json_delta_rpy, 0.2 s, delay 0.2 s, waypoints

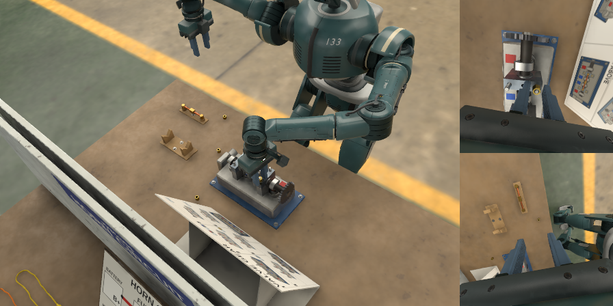R 328 -317 314, 0 0 -100, -100 0 0, 40. L 539 93 139, 1 -1 -100, 99 -12 2, 22. Base. Camera 1056 628 1141, -41 -51 -76, -66 73 -14

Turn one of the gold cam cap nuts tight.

{"right": {"position": {"x": 0.2, "y": 0.3, "z": 0.5}, "rotation": {"roll": 0.2, "pitch": -0.1, "yaw": 0.0}}, "left": {"position": {"x": 0.1, "y": 0.2, "z": -0.6}, "rotation": {"roll": -0.8, "pitch": 0.6, "yaw": 49.9}}, "base": {"forward": -0.5, "left": 0.4, "turn_left": 0.0}}
